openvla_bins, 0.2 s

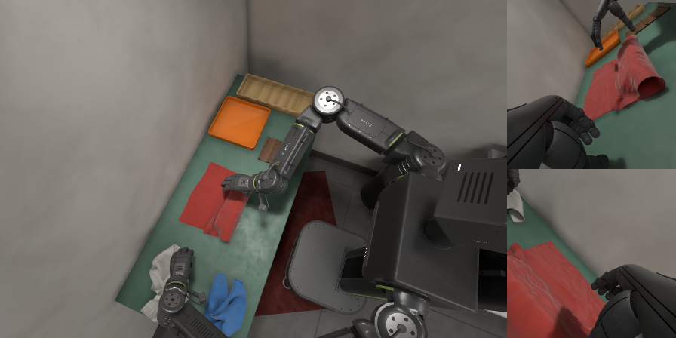R -65 86 936, -19 34 92, -95 -29 -9, 81, tips 13 -10 103, 18 87 105, 4 89 105, -10 89 102, -23 86 87. L -217 311 865, -1 19 98, 6 98 -19, 21, tips 13 -23 104, 18 -56 105, 3 -56 106, -11 -56 102, -23 -58 92. Base. Camera 1783, -1 -39 -92

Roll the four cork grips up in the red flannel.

123 122 130 127 132 130 189 128 137 128 128 121 129 128 121 129 128 120 128 128 122 131 125 121 129 125 125 114 82 128 128 128 128 128 128 128 128 128 128 128 128 128 128 128 128 128 128
